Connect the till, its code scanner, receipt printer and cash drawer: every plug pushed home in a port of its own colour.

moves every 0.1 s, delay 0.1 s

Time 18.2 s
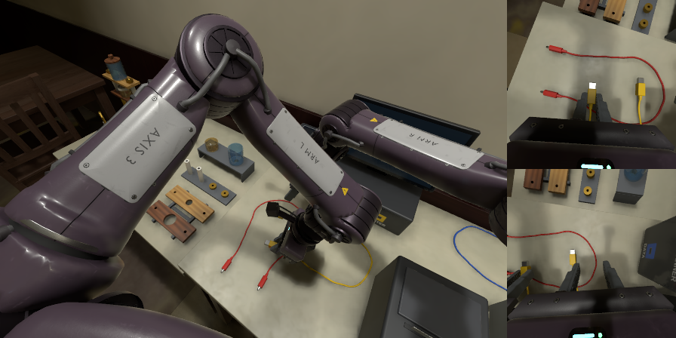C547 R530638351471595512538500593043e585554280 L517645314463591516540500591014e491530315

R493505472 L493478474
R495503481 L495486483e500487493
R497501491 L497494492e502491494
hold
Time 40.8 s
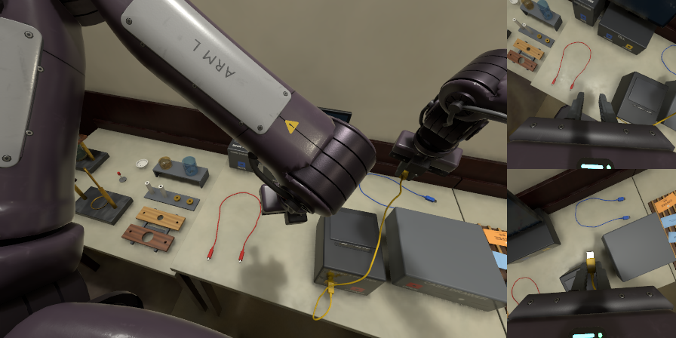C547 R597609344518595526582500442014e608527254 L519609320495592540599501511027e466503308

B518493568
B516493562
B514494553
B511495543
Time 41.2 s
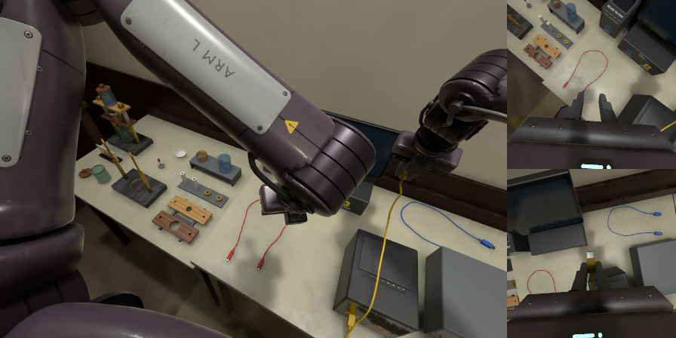C547 R597609344518595526582500442014e608527258 L519609320495592540599501511027e464502308

B508496532
B505498520
B502499508
hold
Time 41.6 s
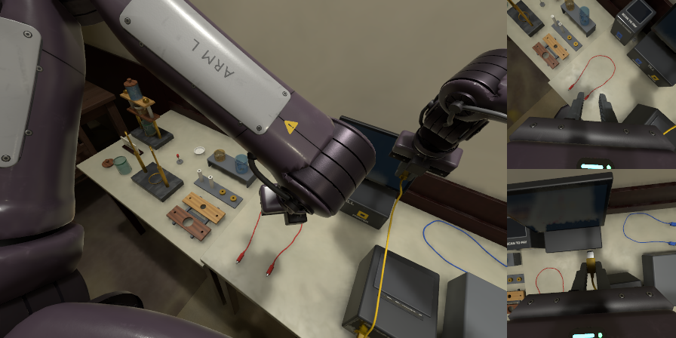C547 R597609344518595526582500442014e608527257 L519609319495592540599500511027e464502308

hold
hold
hold
hold
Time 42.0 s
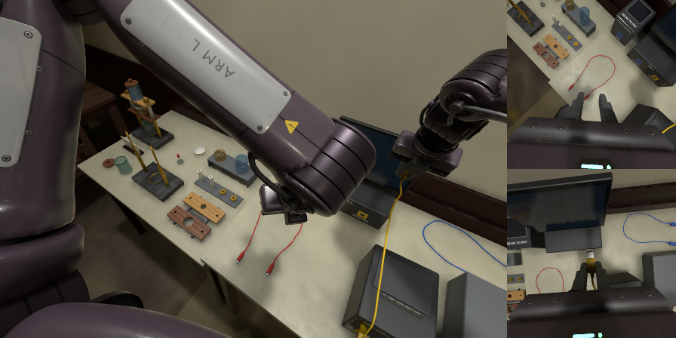C547 R597609344518595526582501442014e608527258 L519609320495592540599501511027e464503308

hold
hold
hold
R499505499501500499500
R499514500
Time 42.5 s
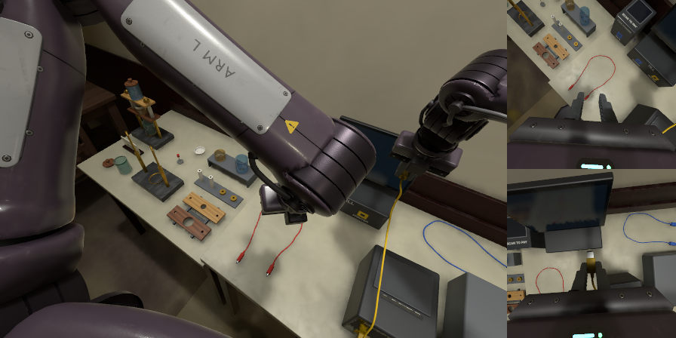C547 R597609344518595526582500442014e608527258 L519609320495592540599501511027e464503308

R498526501502500498500
R498535502504499498500
R498542501504499498500e506530506
R497544501503500498500e506538506
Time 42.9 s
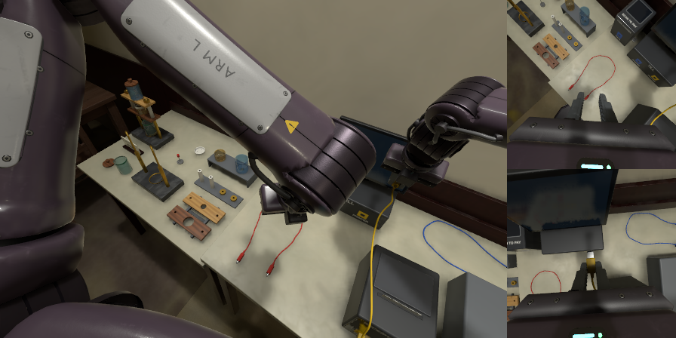C547 R597618345520594528582500443014e609533259 L519609320495592540599501511027e464503308

R497545500500500500500e500534509
R497544499498499501500
R495542500497499502500
R496539500496500502500
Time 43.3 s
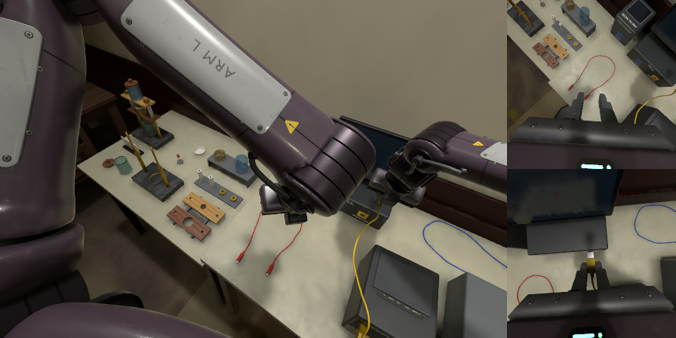C547 R596641346520594529583500444014e610547263 L519609320495592540599501511027e464503308

R497528499e494525506
R498517499499500501500
R499508499
R499501499
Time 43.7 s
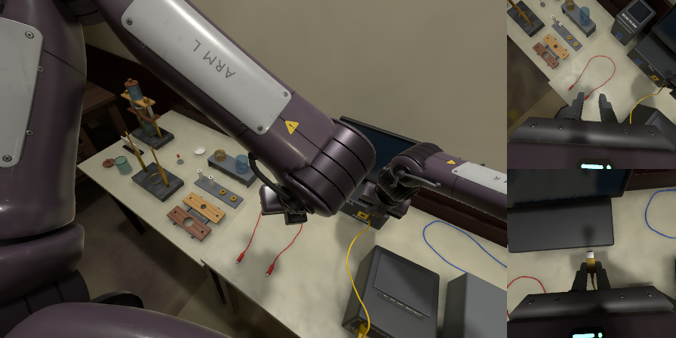C547 R595654346518595525583500444014e608557265 L519609320495592540599500511027e464503308

hold
hold
R498504500
R497512500
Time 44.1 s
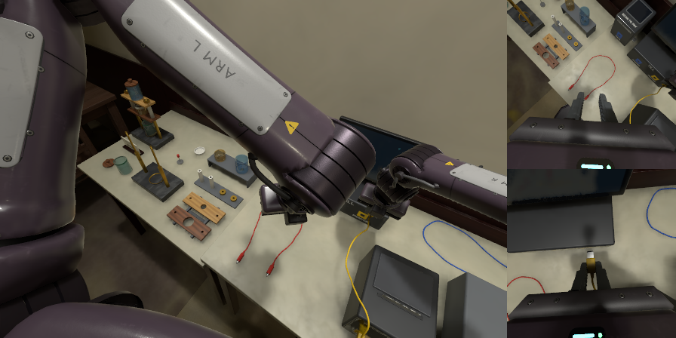C547 R595655346517595525583500444014e608557265 L519609320495592540599501511027e464503308

R496521500
R495527500
R494529500
R495528501
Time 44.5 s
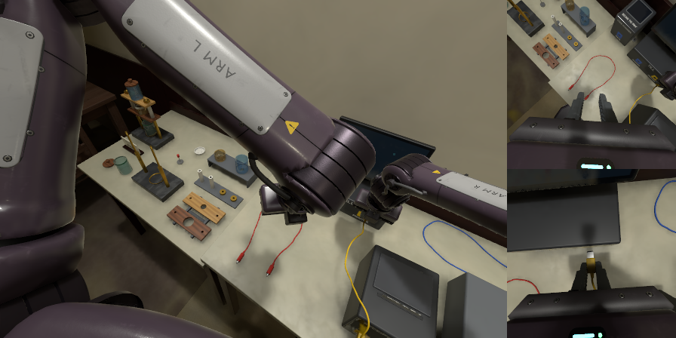C547 R593664346517595525583500444014e605562267 L519609320495592540599501511027e464503308

R497522502501501500500
R499515503
R501507503
R502501503
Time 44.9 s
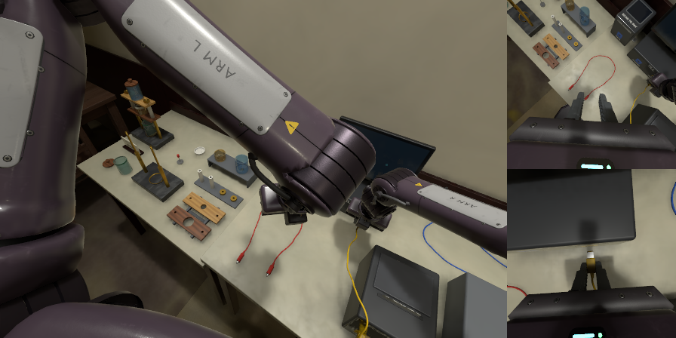C547 R592674348518595526582500443014e601569269 L519609320495592540599501511027e464503308

Re495499504
hold
hold
hold
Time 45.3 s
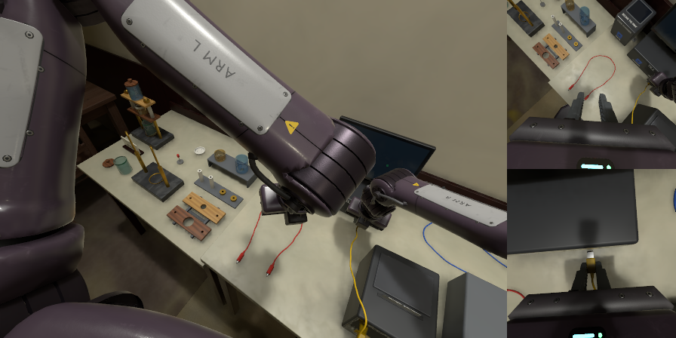C547 R593675349517595526582500443014e600569270 L519609320495592540599501511027e464503308

hold
R500498500500500499500
R501498501
R501499502
R502499503
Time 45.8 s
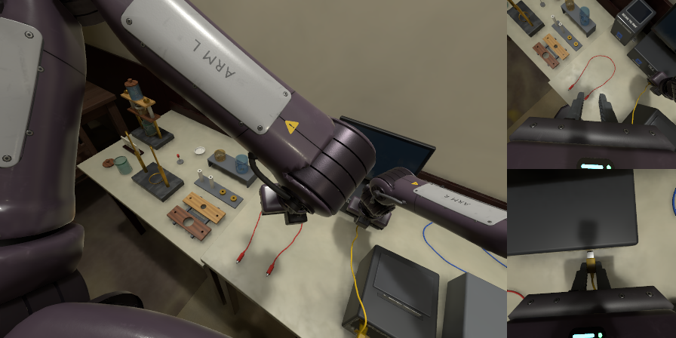C547 R593675349518595526582500443014e599569270 L519609320495592540599501511027e464503308

R503499504
R503498504
R503498505
hold
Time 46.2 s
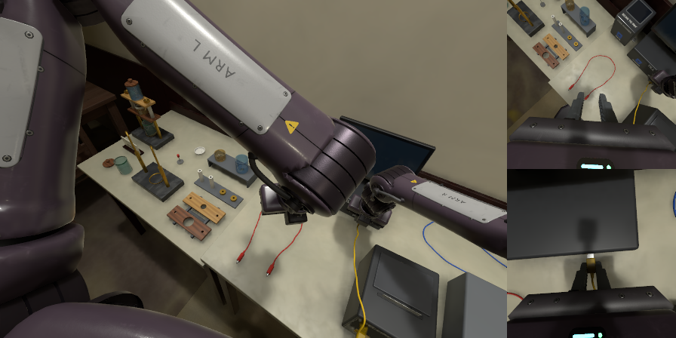C547 R594675351518595525582499443014e598569271 L519609320495592540599500511027e464503308

hold
hold
R504498506
R506498509
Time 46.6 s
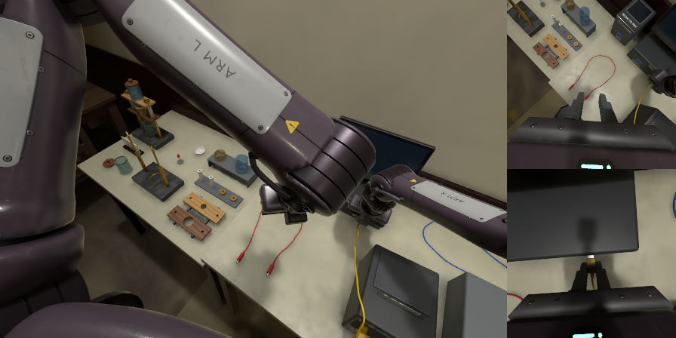C547 R595675351518595524582499443014e598570272 L519609320495592540599500511027e464503309

R508498512
R510498515
R512499517
R513499518
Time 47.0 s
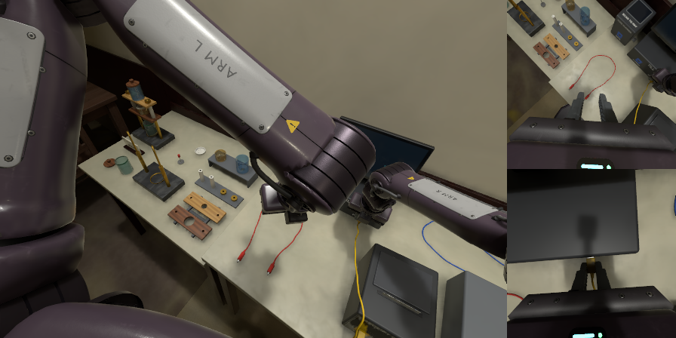C547 R596675354516596523582499443015e596571275 L520609321495591540599500511027e466503311

hold
R507498511
R504498507
R502498503
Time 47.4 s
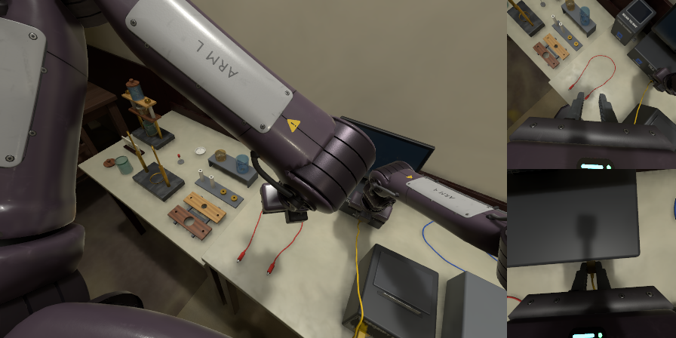C547 R597675354517596522582499443015e594572275 L520609321495592540599500512027e465503310

R501497502
hold
hold
R499497500
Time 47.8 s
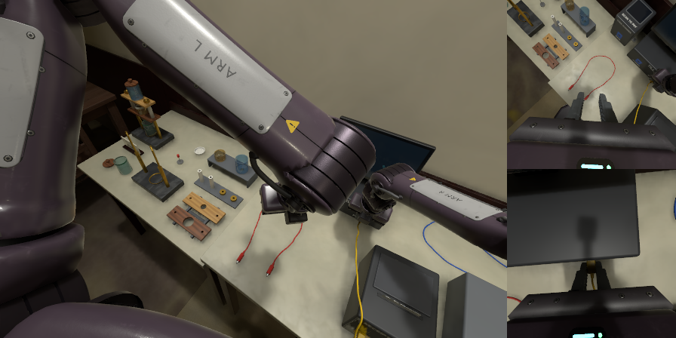C547 R596675352518595524582499443015e596571272 L519609320495592540599501511027e464503309

R498497498
hold
hold
hold
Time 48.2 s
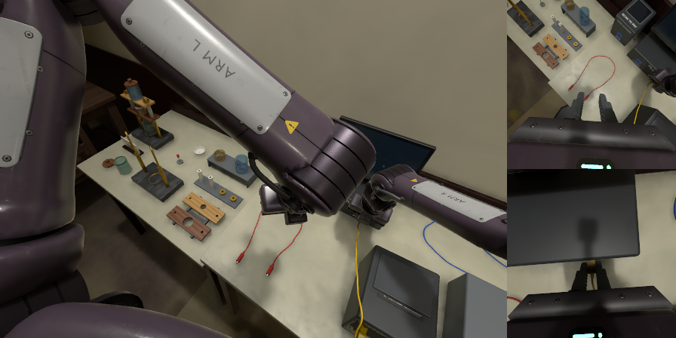C547 R595675352518595525582499443015e597570271 L519609319495592540599501511027e464502308

hold
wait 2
R498498498
R499498499500500500513
hold
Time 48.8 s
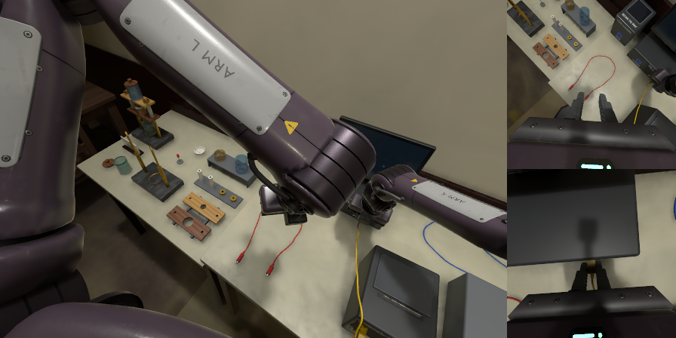C547 R595675352518595525582500443015e597570271 L519609319495592540599501511027e464502308

hold
hold
hold
hold
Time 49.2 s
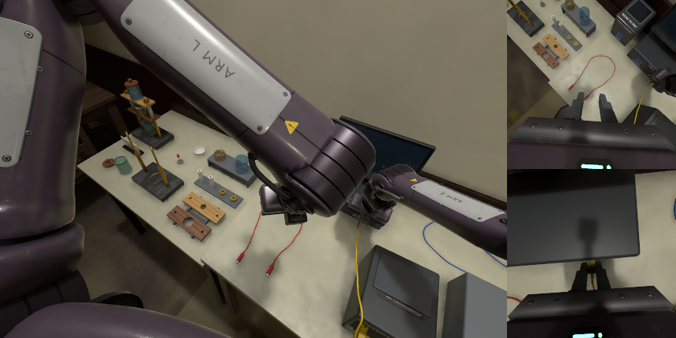C547 R596675352518595525582500443015e597571272 L519609320495592540599501511027e464502308

hold
hold
L499500500500499500500
R499496498 L497505500500494500500
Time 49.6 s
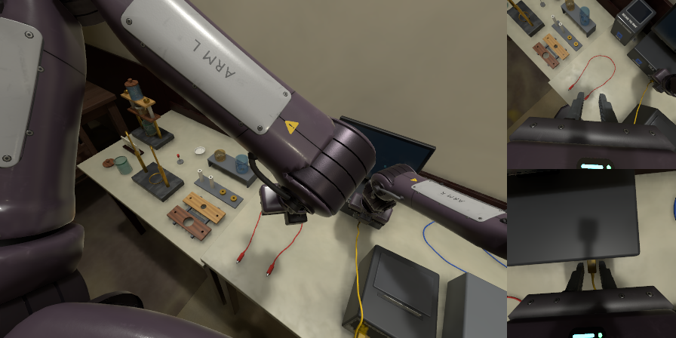C547 R596675353518595525582500443028e597570272 L519609320495592540599500512027e464503308

R497490496 L494511501500488500503
R496480494e507486498 L491519503500479500500
R494471491e511480496 L488526503500470500505
R493464489e513479494 L486530503501465500500
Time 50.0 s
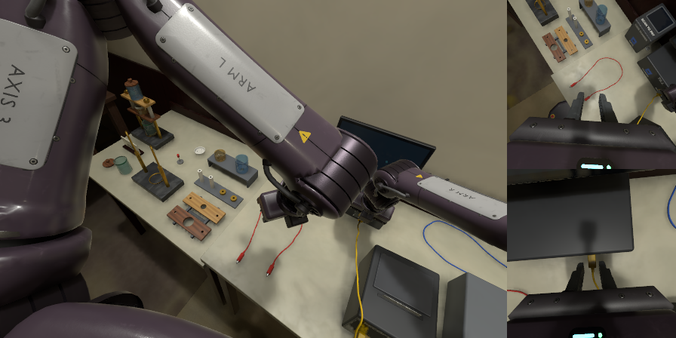C547 R594669351518595525582500443028e599567271 L516615321485592537593501536027e468506310

R491462488500498500500e514478491 L485532504501463500505
R487467488500492500500 L485533504501462499500
R483478487499484500503 L485533503502463498500
R477492486498473500500 L486533503503463497500
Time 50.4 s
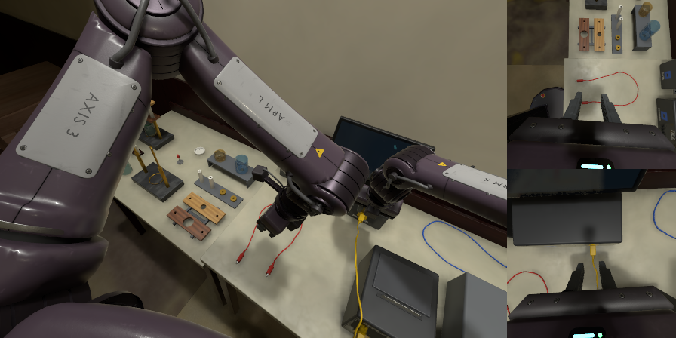C547 R589654346516595527587500451028e606557266 L510631323467591524558499581035e476518317

R474501486498466500505e507494494 L487532504503463495504
R473506485499463500500e506495494 L487533504503463495500
R473506485499462500507e503495497 L488533503502463496500
R473507484498461500500e500496500 L488532502500463497500
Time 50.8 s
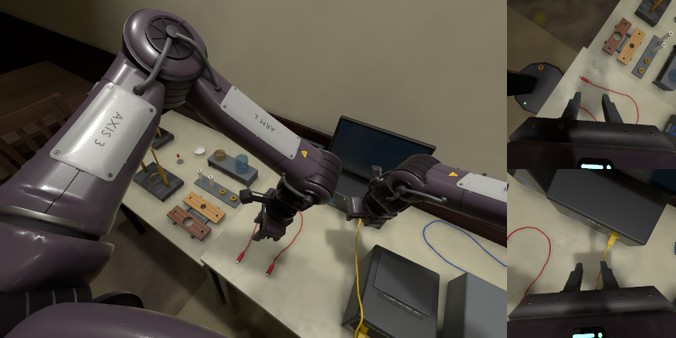C547 R579655339501596529600499501035e611553262 L504645325464593507504494600039e473532323

R472507484498461500500e496497504 L488532502498463498500
R472507484498462500500e496497505 L489533502496463500500
R473507484499462500503e492497508 L489532502496463501500
R474507483499462499500e490495510 L490531502496464501500
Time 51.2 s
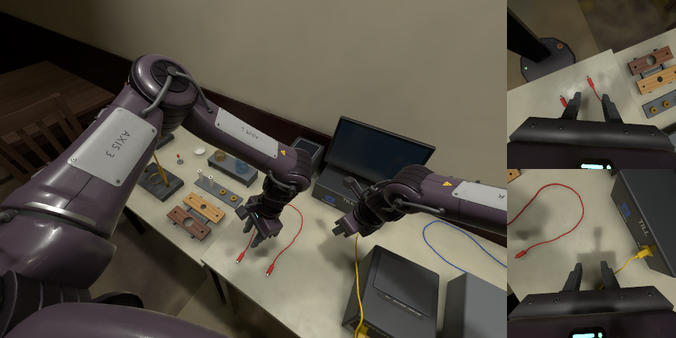C547 R567659333485596522582500557038e611552262 L500661326467593483449498586039e467546328

R475507482499461499500e487496512 L492529502497467500500
R475507482499461499500e486499513 L494520502498476500500
R475507482499462499500e486504513 L496512500499485500500
R476507482500462499500e486509512 L498506499500493500500
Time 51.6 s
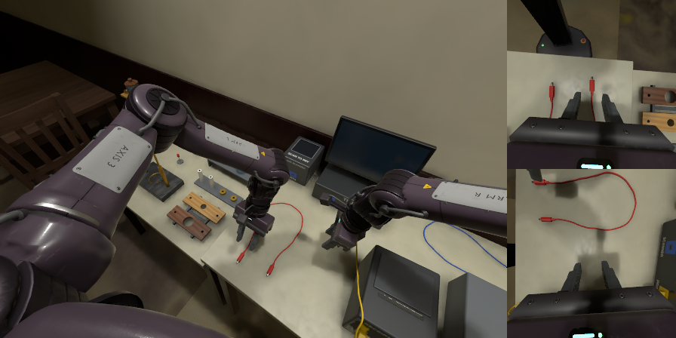C547 R556662325477597509536500593038e606549266 L497671327477591466417500556039e460558329

R476507483500462499500e483508514 L499502499500498500500
R477506483500462498500e478502517
R477507482500461498500e477503517
R477507483500461499500e475506515
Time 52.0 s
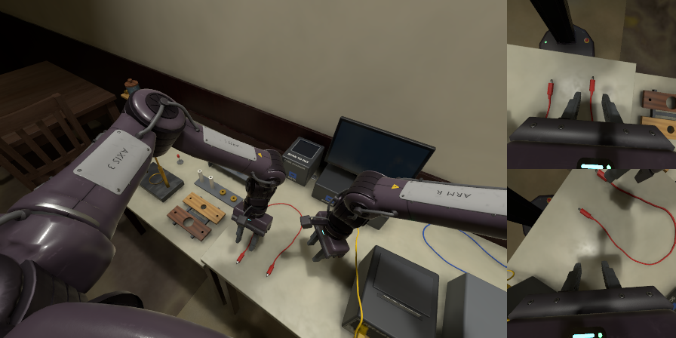C547 R545666318478597495477500597038e598552273 L496673327479591465415500552039e459560329

R477507483500462499500e475506515
R478506484501463499500e474504514
R481507484501466499500
R486505488501474499500
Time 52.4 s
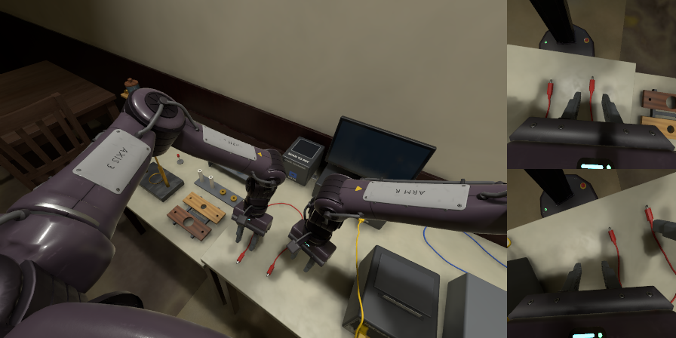C547 R536668312485598485432500574038e588553278 L496673327479591465415500552039e459559329

R491502492500483500500
R496500496500492500500e494503503
R500500498e500504501
Re501503501
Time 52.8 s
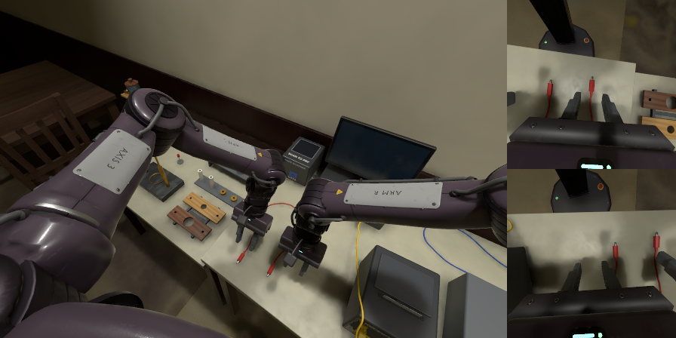C547 R532670308490598482414501551038e581553281 L497673327479591465415500553039e459559329

hold
hold
L500499498
hold
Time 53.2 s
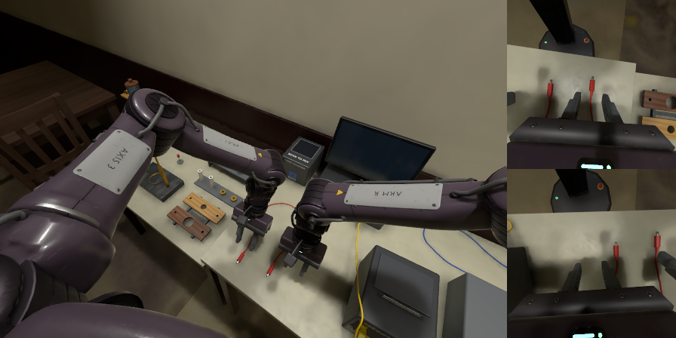C547 R532670308490598482414501552038e582553281 L496673327479591465415500553039e459560329

hold
R501499499
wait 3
L498504497500500500497
L496510494
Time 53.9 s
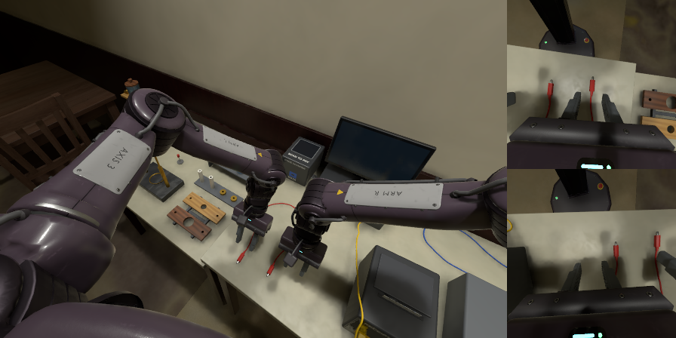C547 R532670308490598482414501552038e582553281 L497673327479591465415500553039e459560329

L495516492501499500500
L495519491501499500496e498517498
L495517491e498519498
L496513493e499515498
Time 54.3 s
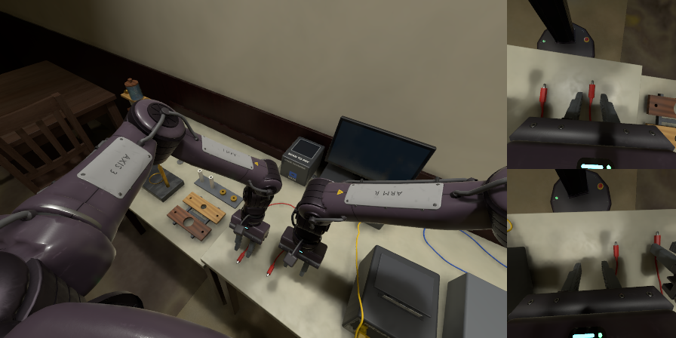C547 R532670308490598482414501552038e582553281 L494680324479591465415500552033e458564329

L497508495
L499505497
L500502498
hold
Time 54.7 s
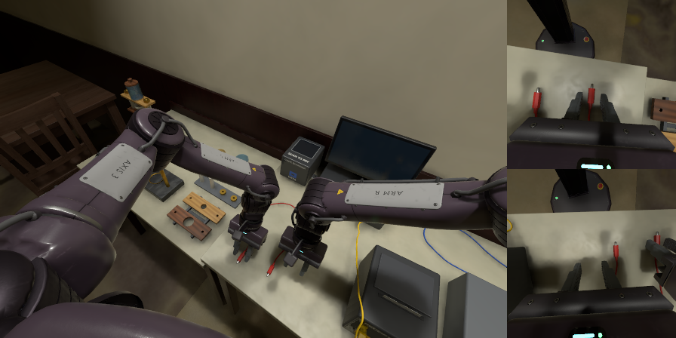C547 R532670309490598482414501552038e582553281 L493684323479591465414500552033e457568328

L500499498500500500467
hold
L500499499
hold
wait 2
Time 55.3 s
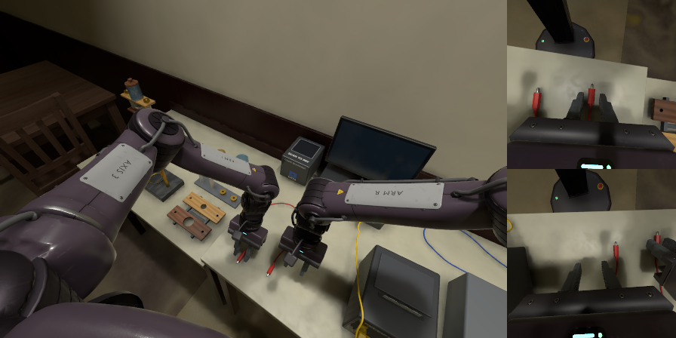C547 R532670309490598482414501552038e582553281 L493684323479591465414500552021e457568328

hold
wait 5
L501499498
hold
L501499498
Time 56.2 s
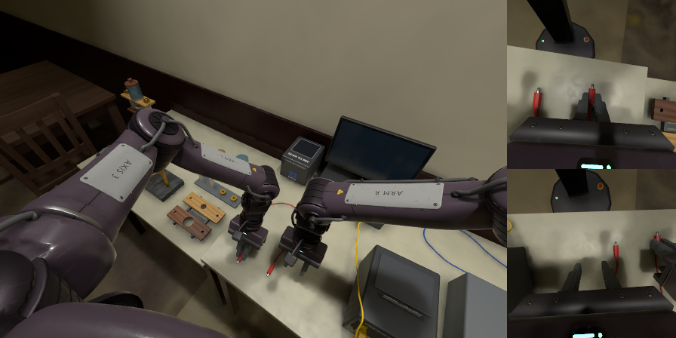C547 R532670308490598482414501552038e582553281 L493684323479591465414500552011e457568328

hold
hold
L500494498
L499488499
R495500501 L493480502
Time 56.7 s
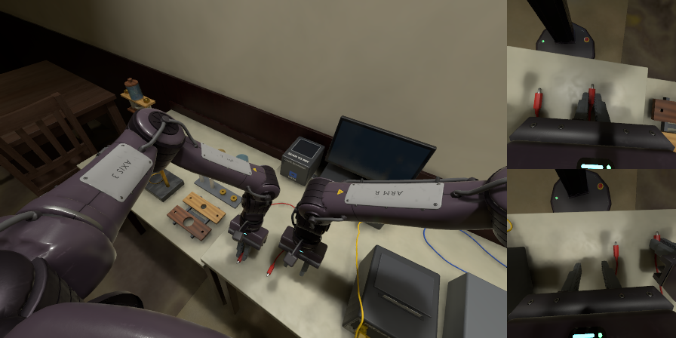C547 R532670308490598482414501552038e582553281 L494683322479591465414500552011e457568328

R487502505 L486474505
R477504509 L477471509
R471505512 L471472511
R475504510e478517504 L476479509
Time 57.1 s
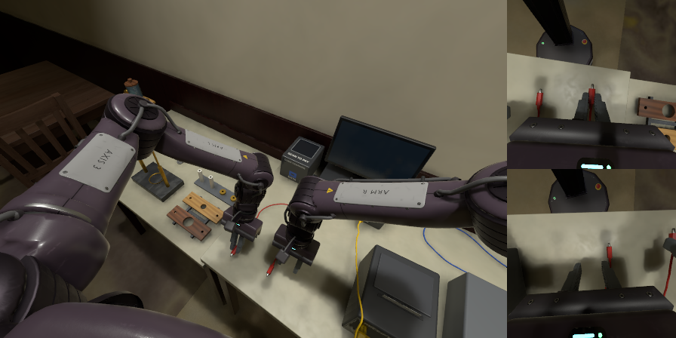C547 R526671311490598482414500552038e576555283 L487673325479592466414500552011e448561329

R484502506e488516501 L484487506
R494501502e494510500 L494493502
Re497505500
L501498498
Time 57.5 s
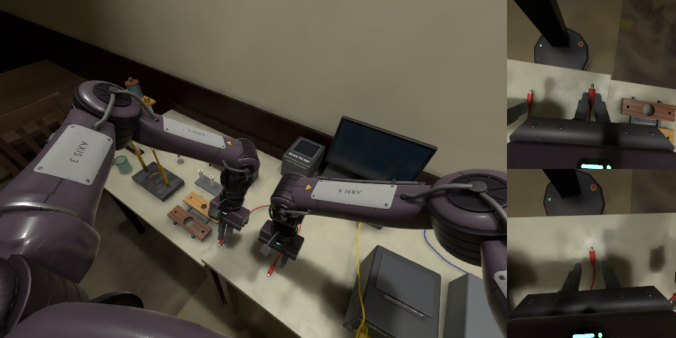C547 R519672315490598482414501552038e571561284 L480666328479591465414500552011e442556329

hold
hold
R499504498
R499511497500500501495
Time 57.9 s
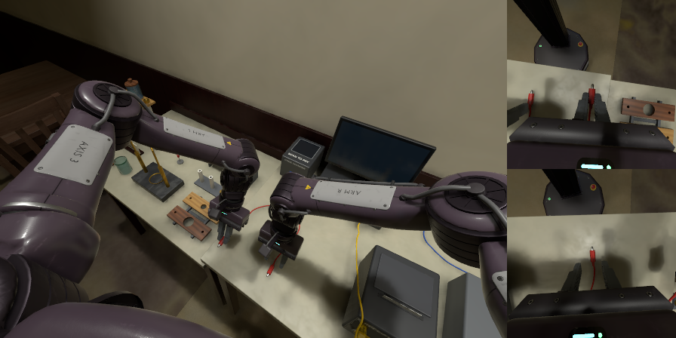C547 R519673315490598482414501552038e570561284 L480666328479591465414500552011e441556329

R498517496e495517499
R498520496e495522497
R498518496e495521497
R499514496e496516497
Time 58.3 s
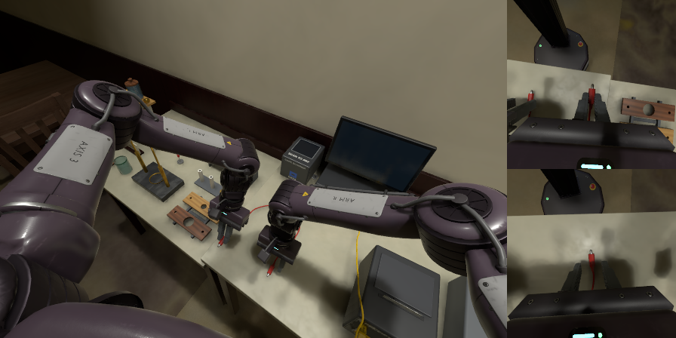C547 R518679314489598482414500552038e569568283 L480666328479591465414500552011e442556329

R499508497e496512498
R499504497e498509498
R500502498
hold
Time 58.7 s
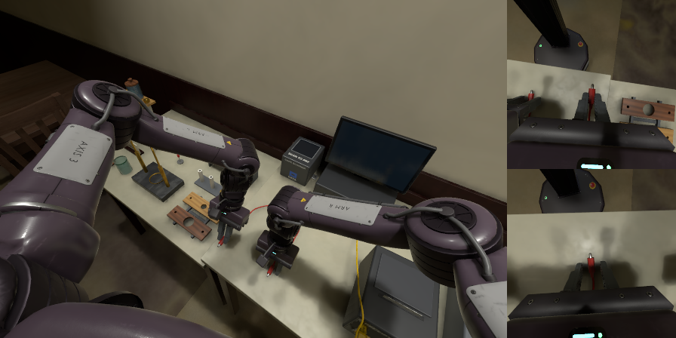C547 R517684313489598482414500552033e569573282 L480666328479591465414500552011e442556329

hold
R501499498500500500467
hold
hold
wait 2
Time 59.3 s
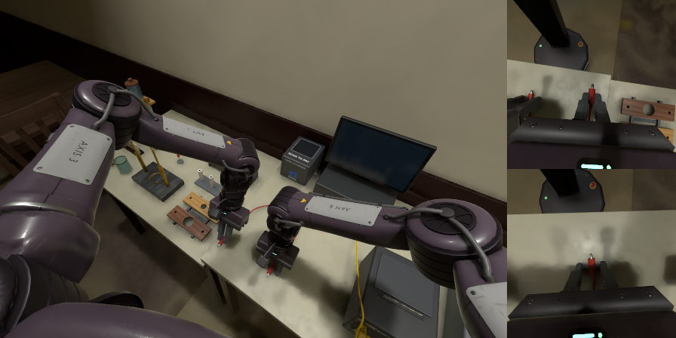C547 R517684313489598482414500552031e569573282 L480666328479591465414500552011e442556329

R500499499
hold
hold
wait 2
R501494499 L500492499
